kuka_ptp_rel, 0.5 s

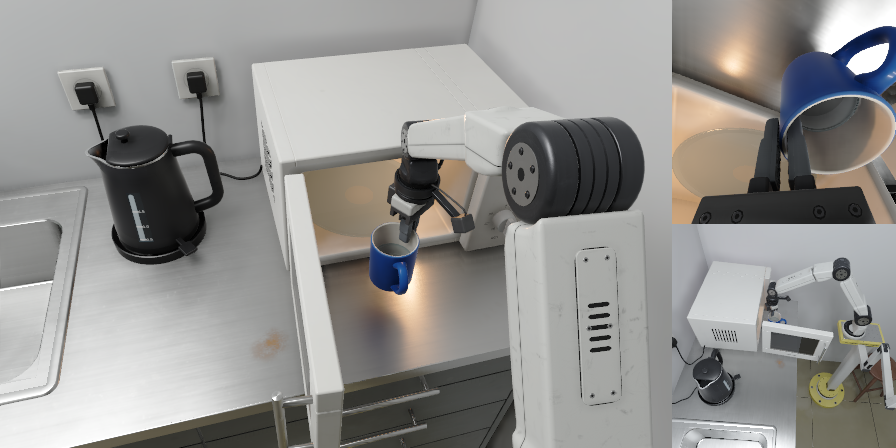R joints 6 34 92 0 54 -38, 603 -51 133, 0 0 -100, -54 84 0, 6. Camera 70 226 724, 69 -19 -70, -25 -97 2

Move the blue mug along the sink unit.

PTP_REL {A1 -0.17, A2 4.46, A3 1.10, A4 -0.33, A5 -5.85, A6 -0.97}
GRIP(0.0)
